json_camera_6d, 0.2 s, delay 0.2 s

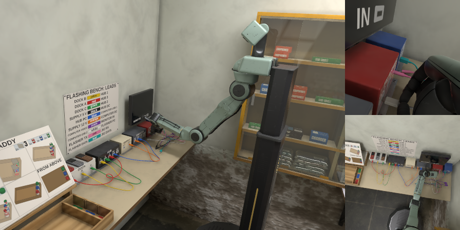R -152 150 2015, -35 76 54, 50 -33 80, 0, tips 22 48 129, 25 66 131, 8 54 76, -13 51 68. Base. Camera 817, 7 -95 -31
{"arm": {"position": [-0.152, 0.150, 2.015], "rotation": [-0.791, -0.551, 0.266, 0.502, -0.334, 0.798], "gripper": 0.000, "thumb": [0.022, 0.048, 0.129], "index": [0.025, 0.066, 0.131], "middle": [0.008, 0.054, 0.076], "ring": [-0.013, 0.051, 0.068]}, "base": [0.000, 0.000, 0.000]}

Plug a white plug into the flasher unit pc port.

{"arm": {"position": [-0.158, 0.148, 2.017], "rotation": [-0.791, -0.551, 0.265, 0.500, -0.334, 0.799], "gripper": 0.000, "thumb": [0.023, 0.056, 0.125], "index": [0.026, 0.058, 0.127], "middle": [0.008, 0.053, 0.077], "ring": [-0.014, 0.051, 0.067]}, "base": [0.000, 0.000, 0.000]}
